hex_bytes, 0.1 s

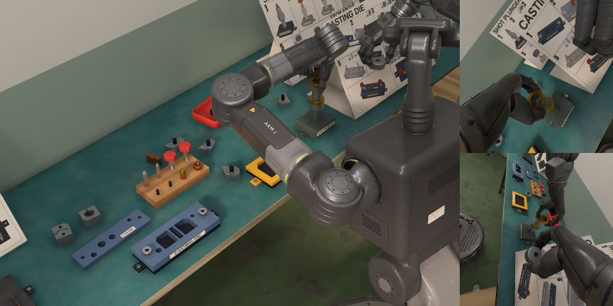R 370 914 1437, 0 100 0, -97 0 -24, 33, tips 15 21 124, 23 69 126, 6 70 125, -10 43 56, -22 42 51. L 199 956 1397, 0 100 0, 26 0 -97, 34, tips 15 -22 124, 24 -71 125, 7 -70 125, -10 -42 56, -22 -42 51. Base. Camera 1108, -3 65 76, 100 5 0

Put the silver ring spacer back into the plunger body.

800800800800800800CE48008008008008008008008008008008008008008008007F17FD800800800800CD0800800800800800800800800800800800800800800800800800800
